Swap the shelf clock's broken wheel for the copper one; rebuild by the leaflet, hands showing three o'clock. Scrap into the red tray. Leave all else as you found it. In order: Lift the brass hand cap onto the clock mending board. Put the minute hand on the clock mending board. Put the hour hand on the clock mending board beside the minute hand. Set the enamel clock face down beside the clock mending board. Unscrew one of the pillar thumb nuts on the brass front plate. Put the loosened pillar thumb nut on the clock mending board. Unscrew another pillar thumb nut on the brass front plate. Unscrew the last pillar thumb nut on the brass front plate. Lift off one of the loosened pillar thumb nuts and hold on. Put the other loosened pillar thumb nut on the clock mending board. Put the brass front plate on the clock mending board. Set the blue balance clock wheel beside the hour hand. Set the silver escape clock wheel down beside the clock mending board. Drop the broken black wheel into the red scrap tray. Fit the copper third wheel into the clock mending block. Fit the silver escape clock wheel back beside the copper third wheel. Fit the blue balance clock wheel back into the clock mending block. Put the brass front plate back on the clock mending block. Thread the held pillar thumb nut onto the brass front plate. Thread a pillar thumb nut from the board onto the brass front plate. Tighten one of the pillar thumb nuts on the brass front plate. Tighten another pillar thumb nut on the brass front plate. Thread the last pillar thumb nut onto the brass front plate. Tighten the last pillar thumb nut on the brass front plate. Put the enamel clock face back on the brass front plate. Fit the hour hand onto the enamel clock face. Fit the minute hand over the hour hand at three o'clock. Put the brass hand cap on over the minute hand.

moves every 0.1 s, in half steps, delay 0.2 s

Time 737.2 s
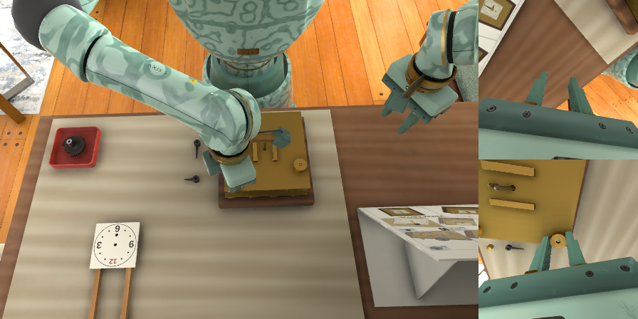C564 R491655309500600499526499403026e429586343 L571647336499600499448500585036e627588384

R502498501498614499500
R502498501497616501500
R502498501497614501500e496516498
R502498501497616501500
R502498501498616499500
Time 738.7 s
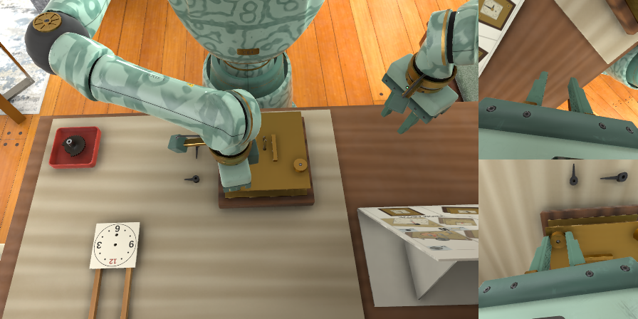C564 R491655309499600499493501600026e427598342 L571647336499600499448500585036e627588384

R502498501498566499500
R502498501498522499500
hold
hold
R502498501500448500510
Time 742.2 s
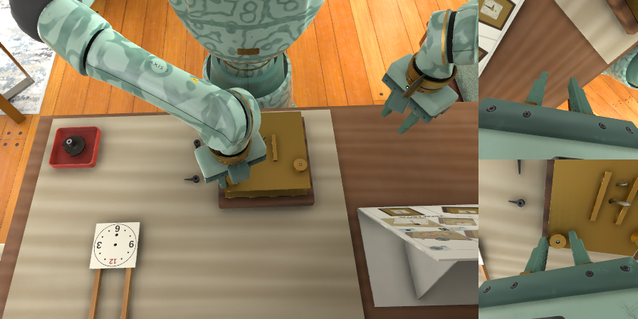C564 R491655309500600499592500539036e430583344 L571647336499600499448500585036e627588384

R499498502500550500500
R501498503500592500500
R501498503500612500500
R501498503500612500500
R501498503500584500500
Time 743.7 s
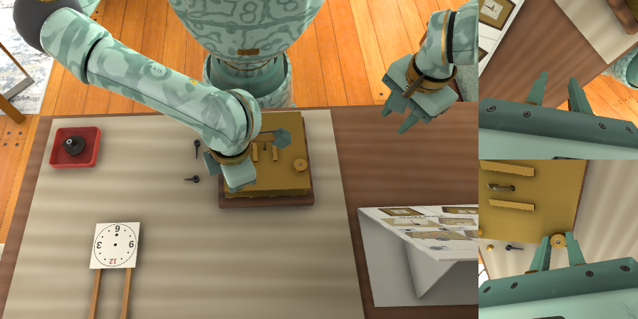C564 R491655309499600499515499401026e429588343 L571647336499600499448500585036e627588384

R502498501498614499500
R501498503498616499500
R501498503497616501500
R501498503497616501500
R501498503497614501500
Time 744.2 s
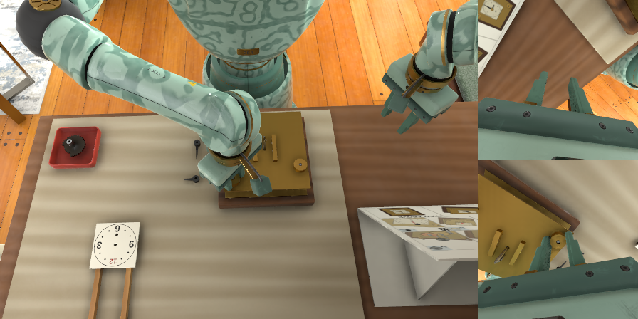C564 R491655309500600500418500443026e428591343 L571647336499600499448500585036e627588384

R501498503500614500500
R501498503500614500500
R502498501500616500500
R502498501500616500500
R502498501500616500500
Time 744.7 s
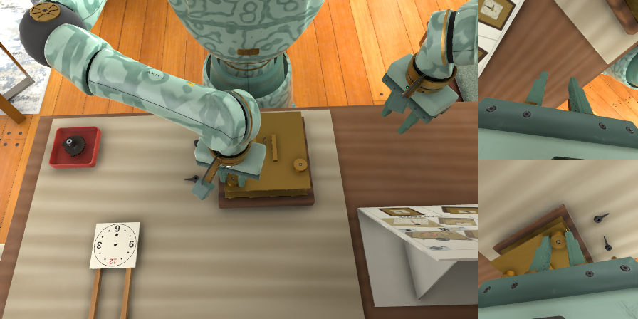C564 R491655309500600499407500538026e427594343 L571647336499600499448500585036e627588384

R502498501498618499500
R502498501498616499500
R502498501498614499500
R502498501498616499500
R502498501498608499500
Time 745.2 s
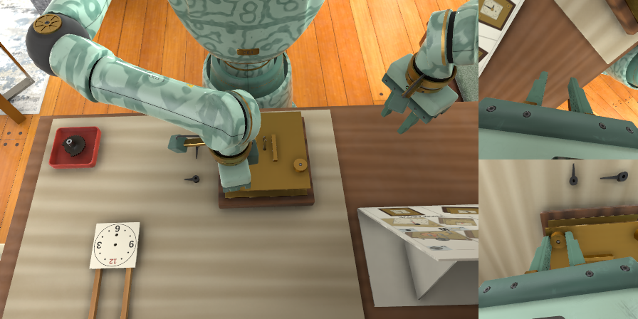C564 R491655309499600499493501600026e427599342 L571647336499600499448500585036e627588384

R502498501498566499500
R502498501498522499500
hold
hold
R502498501500450500510
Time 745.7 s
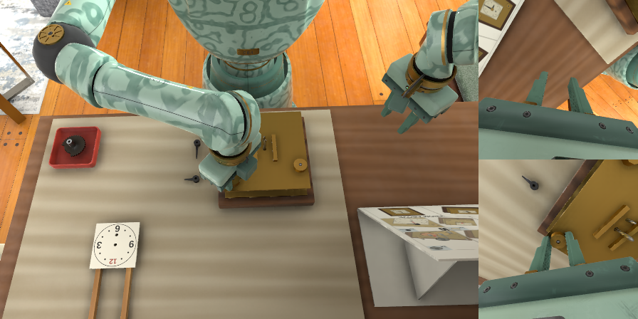C564 R491655309499600499563501578026e427603342 L571647336499600499448500585036e627588384

R502498501500400500500
R500498500500386500500
R497498501500384500500
R499500502500384500500
R499498502500384500500
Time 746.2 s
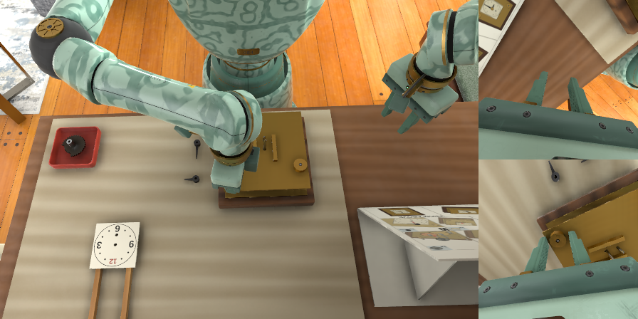C564 R491655309499600499497501600036e427598342 L571647336499600499448500585036e627588384

R500498500500386500500
R500498500500384500500
R499498502500386500500
R499498502500384500500
R500498500502384501500
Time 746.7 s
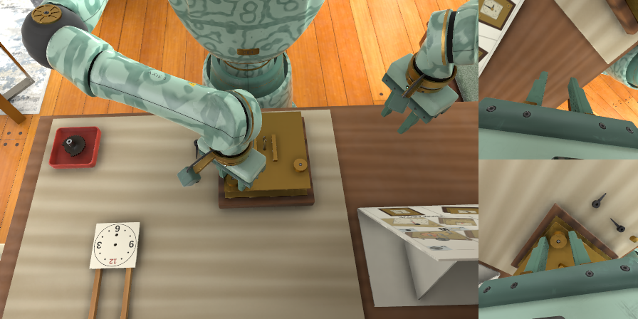C564 R491655309499600499414500551036e427594343 L571647336499600499448500585036e627588384

R500498500502384501500
R500498500501384498500
R499498502501386498500
R499500502500384500500
R499500502500392500500
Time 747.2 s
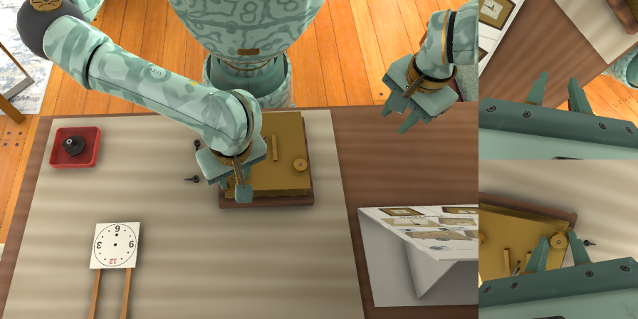C564 R491655309499600499416499446036e428590343 L571647336499600499448500585036e627588384

R502498501500434500500
R499498502500478500500
hold
hold
R500500500500550500464
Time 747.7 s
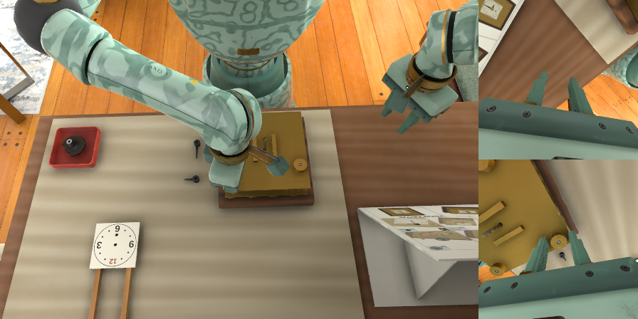C564 R491655309500600499475499403036e428588343 L571647336499600499448500585036e627588384

R500500500500600500500
R499500502500614500500
R501500503500616500500
R501500503500616500500
R501498503500610500500
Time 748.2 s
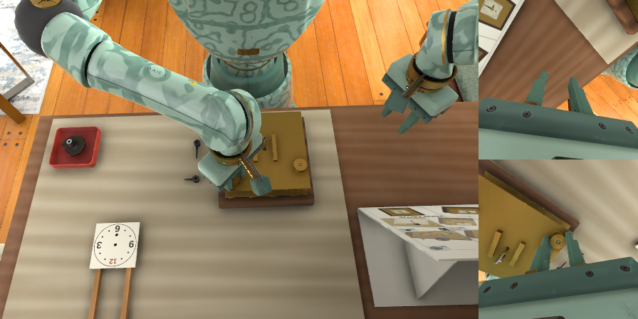C564 R491655309500600499418499443026e428590343 L571647336499600499448500585036e627588384

R501498503500582500500
R501498503500552500500
R501498503500540500500
R501498503499538502500
R501498503499538502500
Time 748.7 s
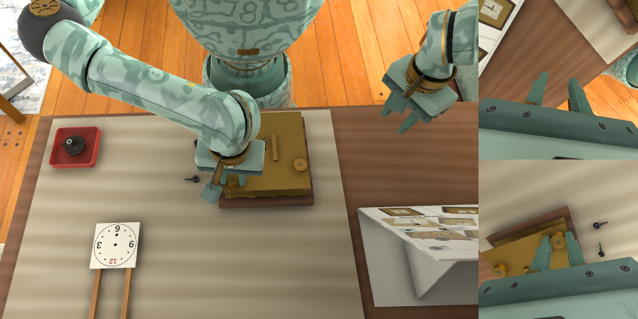C564 R491655309500600499402500518025e427592343 L571647336499600499448500585036e627588384

R501498503500542500500
R501498503500570500500
R501498503500600500500
R501498503498614499500
R501498503498616499500
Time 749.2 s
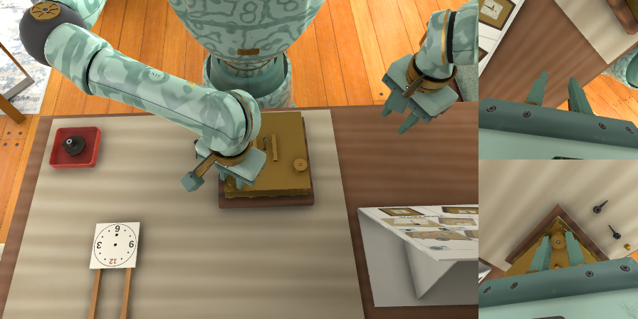C564 R490655309499600499425500567025e427595343 L571647336499600499448500585036e627588384

R502498501498616499500
R502498501498614499500
R502498501498614499500
R499498502500476500500
hold
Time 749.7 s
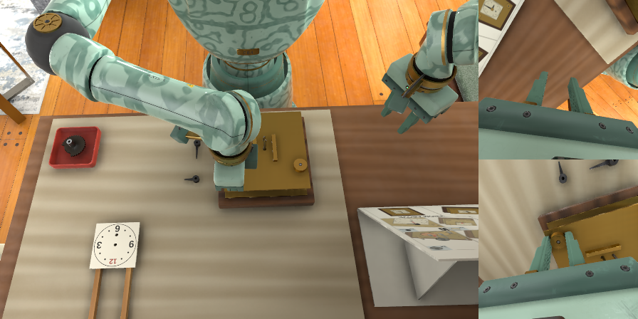C564 R490655309499600499516501599025e427598342 L571647336499600499448500585036e627588384

hold
hold
hold
R499498502500498500510
hold
hold
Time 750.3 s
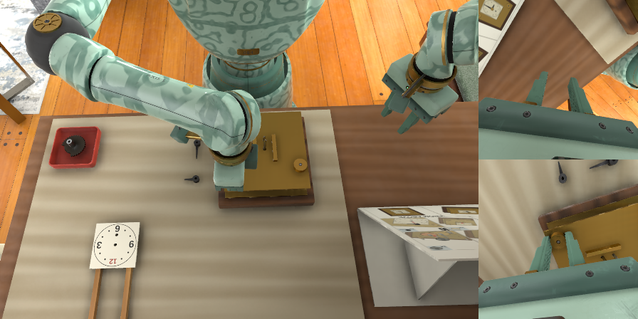C564 R490655309499600499505501600025e427598342 L571647336499600499448500585036e627588384

R500500500
R500494500
R496472498
R487454495500494500500
R472462488500472500500
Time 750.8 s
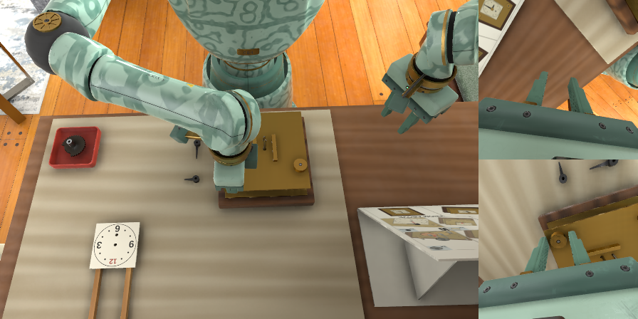C564 R490654309499600500505500600035e427598342 L571647336499600499448500585036e627588384

R459482483500446500500
R453494478500422500500
R449494476500404500500
R442496473502396501500
R436498471502394501500
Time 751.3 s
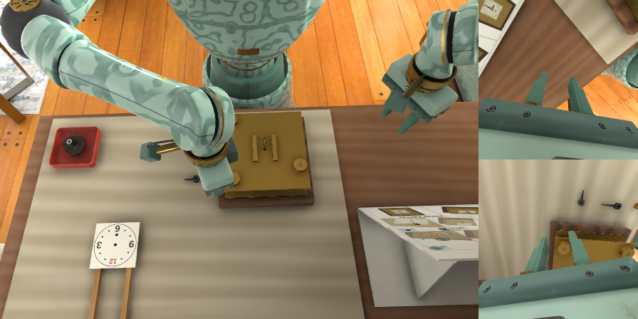C564 R481647305499600499457501590035e421591344 L571647336499600499448500585036e627588384

R433500469500394500500
R432498467500394500500
R433498469500396500500
R433498469500394500500
R433498469502394501500
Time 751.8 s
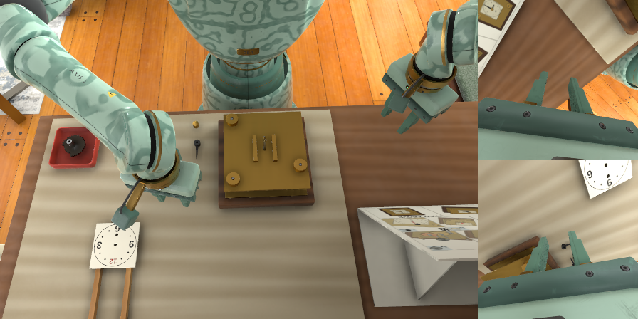C564 R463647296500600499401500511035e413587347 L571647336499600499448500585036e627588384

R433500469502394501500
R434500470500394500500
R437502469500394500500
R444510474500394500500
R453520478500402500500
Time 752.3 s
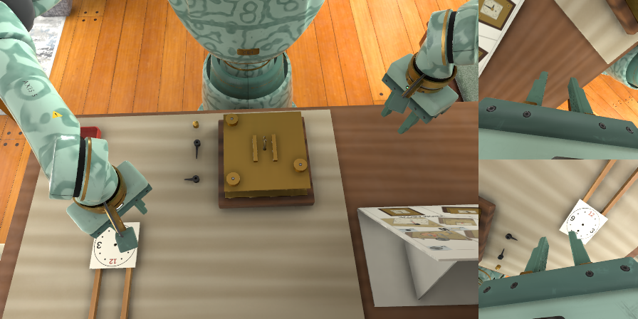C564 R444647287500600499438499422035e408586349 L571647336499600499448500585036e627588384

R458534482502428501500
R463548484500454500500
R476556490500478500500
R488554497
R496532500
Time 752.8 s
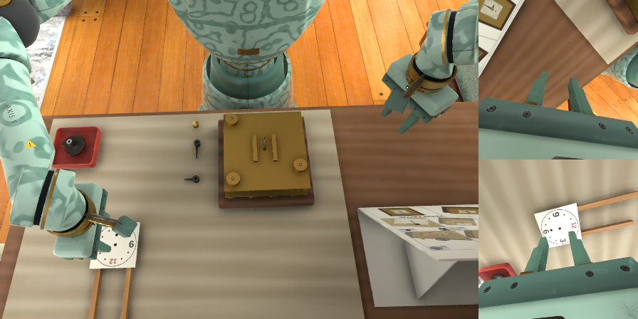C564 R432656281500600499502499400035e407591349 L571647336499600499448500585036e627588384

hold
R500498500
hold
R500498500500500500540
R499498502500500500540
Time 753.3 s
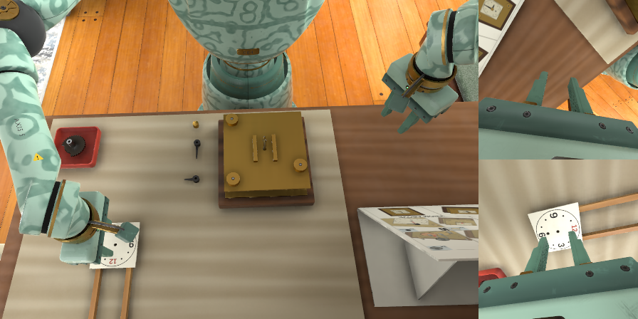C564 R431662281500600499502499400035e408595348 L571647336499600499448500585036e627588384

R501498503500500500540
R499498502500500500529
R500498500
hold
R501502503
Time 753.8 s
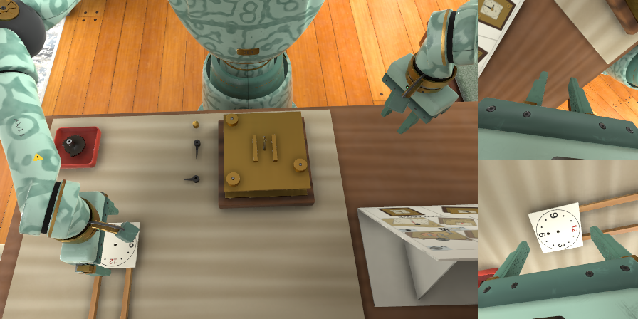C564 R431662281500600500502500400105e408595348 L571647336499600499448500585036e627588384

R499514502
R499524502
R499526502
R499524502
R499522502
